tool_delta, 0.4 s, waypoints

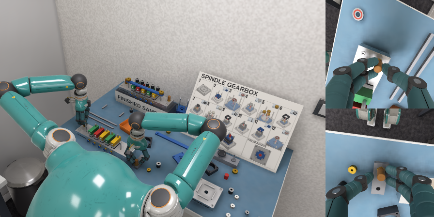R -51 972 855, 0 100 1, -93 0 36, 20, tips 0 -19 146, 12 18 147, -12 18 147. L -329 956 1082, 1 100 0, 19 0 98, 3, tips 0 11 145, 12 -10 146, -12 -9 146. Base. Camera 1014, 4 62 79, 100 -7 0

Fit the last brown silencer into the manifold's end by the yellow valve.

R500500500500500500489t500505500i500493500m500495500 L500500500500500500497t500490496i500506497m500507497 B500500500
